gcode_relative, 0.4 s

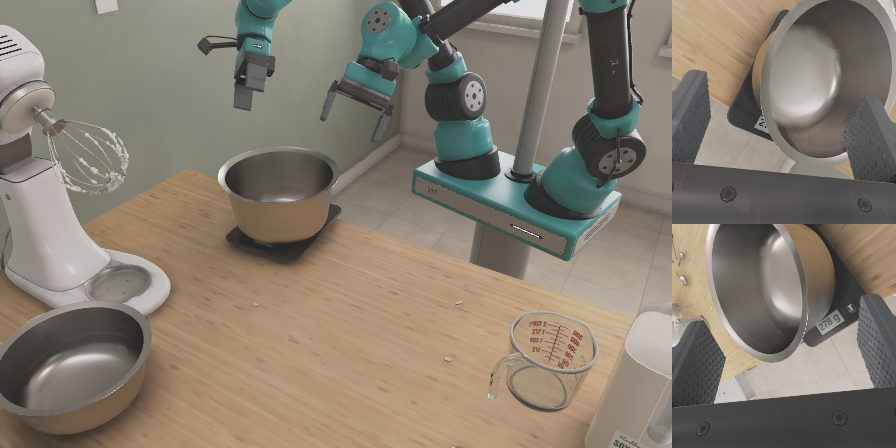R 631 -331 243, 54 46 -70, -20 -74 -64, 94. L 588 -77 239, 62 9 -78, 59 -72 38, 94. Camera 1290 572 641, -60 -58 -55, -70 71 0

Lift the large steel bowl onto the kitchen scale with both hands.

M2
